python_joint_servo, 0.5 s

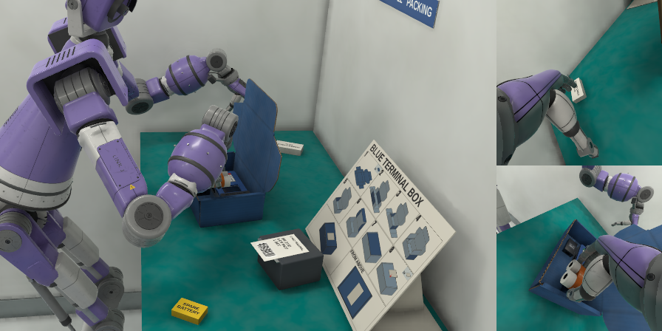R joints 49 42 -24 130 77 -88 -41, 373 -108 949, 17 0 -99, -7 100 -1, 52, tips 15 12 125, 21 78 126, 4 79 125, -13 79 122. L joints 47 38 0 100 47 -83 -14, 542 329 930, 4 5 -100, -93 37 -2, 96, tips 15 21 118, 21 -115 119, 4 -115 120, -13 -116 117. Torso joints 444. Base. Camera 159 -1407 1646, 20 87 -45, 98 -19 6
right.servo_j([0.864, 0.740, -0.424, 2.266, 1.344, -1.540, -0.710])
right.gripper.move(0.052)
right.move_thumb(0.015, 0.012, 0.125)
right.move_index(0.021, 0.078, 0.126)
right.move_middle(0.004, 0.079, 0.125)
right.move_ring(-0.013, 0.079, 0.122)
left.servo_j([0.827, 0.664, 0.003, 1.748, 0.829, -1.447, -0.247])
left.gripper.move(0.096)
left.move_thumb(0.015, 0.021, 0.118)
left.move_index(0.021, -0.115, 0.119)
left.move_middle(0.004, -0.115, 0.120)
left.move_ring(-0.013, -0.116, 0.117)
torso.move(0.444)
base.move(0.000, 0.000, 0.000)

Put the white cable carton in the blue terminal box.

right.servo_j([0.790, 0.653, -0.548, 2.219, 1.204, -1.474, -0.798])
right.gripper.move(0.037)
right.move_thumb(0.015, 0.021, 0.124)
right.move_index(0.021, 0.073, 0.125)
right.move_middle(0.004, 0.075, 0.124)
right.move_ring(-0.013, 0.078, 0.122)
left.servo_j([1.125, 0.551, -0.202, 1.332, 0.727, -1.286, -0.458])
left.move_index(0.021, -0.115, 0.118)
left.move_ring(-0.013, -0.116, 0.116)
